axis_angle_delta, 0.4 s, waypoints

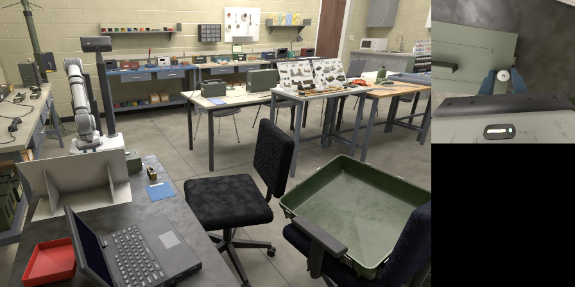R 470 29 790, -1 0 -100, 29 -96 -1, 32. Base. Camera 1983 175 1448, -86 34 -39, 37 93 -1

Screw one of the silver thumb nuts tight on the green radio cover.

position: 0.0 0.0 0.0; rotation: 0.01 -0.01 1.00 30.1; gripper: 3.3
